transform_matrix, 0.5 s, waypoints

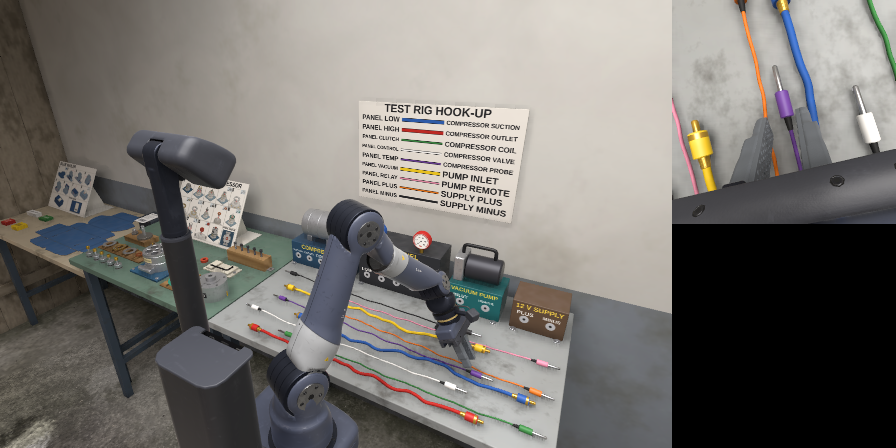R 418 -287 868, -1 -50 -87, -100 3 0, 24. Base. Camera -466 -441 1643, 77 49 -41, 52 -85 -3
matrix: -0.031 -0.999 -0.012 0.418 -0.868 0.033 -0.496 -0.287 0.496 -0.005 -0.868 0.868; gripper: 0.024
base: 0.000 0.000 0.000

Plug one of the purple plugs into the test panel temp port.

matrix: -0.036 -0.999 -0.015 0.417 -0.868 0.039 -0.495 -0.306 0.496 -0.005 -0.869 0.837; gripper: 0.018
